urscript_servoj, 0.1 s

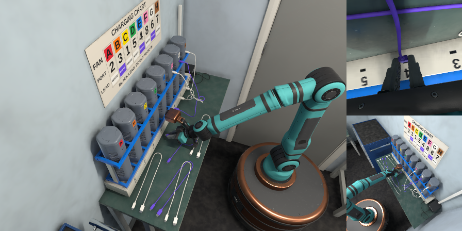R joints -33 2 124 -81 19 95, 692 319 821, 80 13 -59, -16 99 0, 15. Camera 308 947 1833, 33 -57 -75, -87 -50 0
servoj([-0.5720, 0.0264, 2.1565, -1.4087, 0.3383, 1.6525])
rq_move(221)

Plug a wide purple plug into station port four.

servoj([-0.5657, 0.0400, 2.1448, -1.4340, 0.3393, 1.6802])
rq_move(255)
